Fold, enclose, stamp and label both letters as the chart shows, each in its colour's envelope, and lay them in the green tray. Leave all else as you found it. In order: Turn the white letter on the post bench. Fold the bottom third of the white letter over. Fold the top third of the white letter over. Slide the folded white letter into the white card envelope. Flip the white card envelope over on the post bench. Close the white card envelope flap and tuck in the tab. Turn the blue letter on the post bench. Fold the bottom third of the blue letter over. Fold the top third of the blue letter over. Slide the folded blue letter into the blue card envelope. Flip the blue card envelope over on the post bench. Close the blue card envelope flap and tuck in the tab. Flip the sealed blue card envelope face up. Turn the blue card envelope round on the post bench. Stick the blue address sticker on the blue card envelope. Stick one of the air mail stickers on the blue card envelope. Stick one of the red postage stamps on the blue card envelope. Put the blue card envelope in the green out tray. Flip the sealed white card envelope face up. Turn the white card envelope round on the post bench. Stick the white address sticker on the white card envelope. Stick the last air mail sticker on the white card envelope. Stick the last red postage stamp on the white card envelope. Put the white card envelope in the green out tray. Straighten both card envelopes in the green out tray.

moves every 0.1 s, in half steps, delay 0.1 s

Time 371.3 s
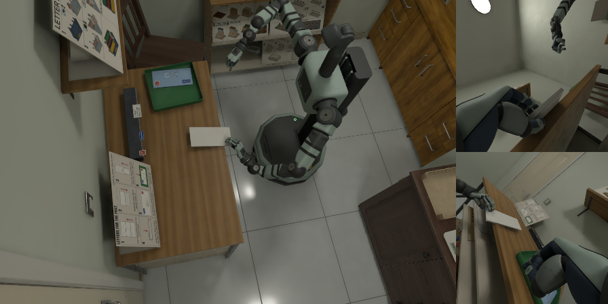C568 R533907542478594473440465428000t518537567i514540605m505536562r492533555e600872628 L534939450419524554506594466012t513474604i518449606m503449605r490448602e619911402

Lt500496500i500502499m500505500r500505500
Lt500498499i500505498m500501499r500505500
Lt501489496i499510496m500503498r500506500
Lt502480492i499516494m501505497
Lt502476490i499518493m501507497
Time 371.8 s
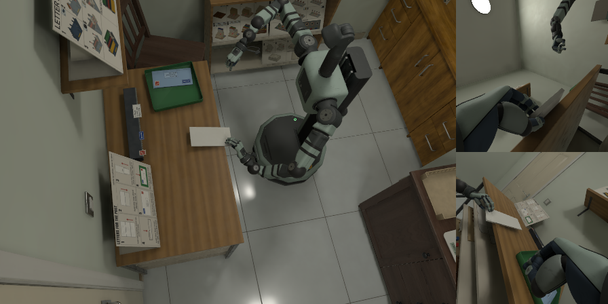C568 R533907542478594473440465428000t518537567i514540605m505536562r492533555e600872628 L534939450419524554505594466007t513471604i518451606m503452605r490456603e619911402

Lt502478491r501505498
Lm500507497
Lt499478490m500505497
L502506502498500498500i492517492m500504498
hold
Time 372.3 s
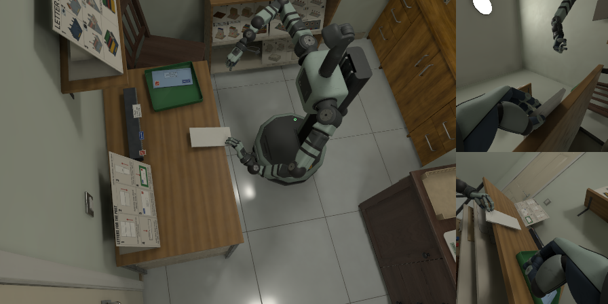C568 R533907542478594473440465428000t518537567i514540605m505536562r492533555e600872628 L534938450419523554505594467004t516470604i523452606m504454604r490457602e619912402

hold
hold
hold
L502486500
L500466500496500497500
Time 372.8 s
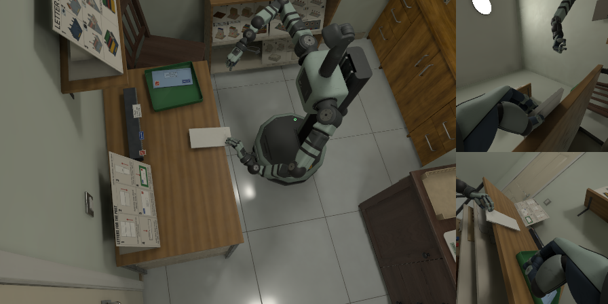C568 R533907542478594473440465428000t518537567i514540605m505536562r492533555e599872628 L535937450419524554506594467004t515469603i518452606m504454605r490458602e619910401

L499444494488502498500t499480491m500505497r500504498
L500428490478506497500
L500412486464510495500
L501406480453512493500
L505420466444514494500e546384463
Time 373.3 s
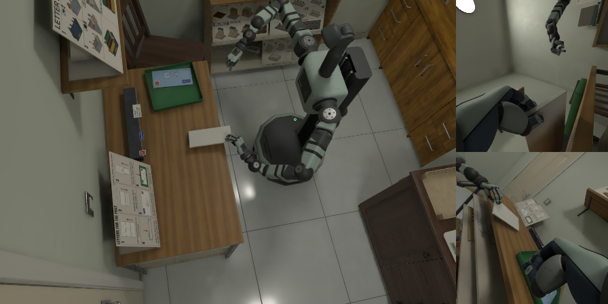C568 R533907542478594473440465428000t518537567i514540605m505536562r492533555e600872628 L534921448423537551506585447003t514469603i518452606m503454604r489459602e622892391

L509438455442514495500e548406477
L510456447442516495500
L511466443440516497500
L511474441439514499500
L513478443439514499500
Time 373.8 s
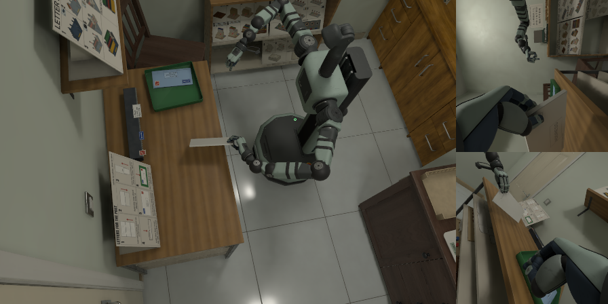C568 R533907542478594473440466428000t518537567i514540605m505536562r492533555e600872628 L537909435429563533498544410003t514468603i518452606m503454604r489459602e633866386

L514484446439516501500t499481492i498519491m500504498r501504498
L514488448441516501500
L514494448439516501500e492436523
L514498448439516501500
L514504448439516499500
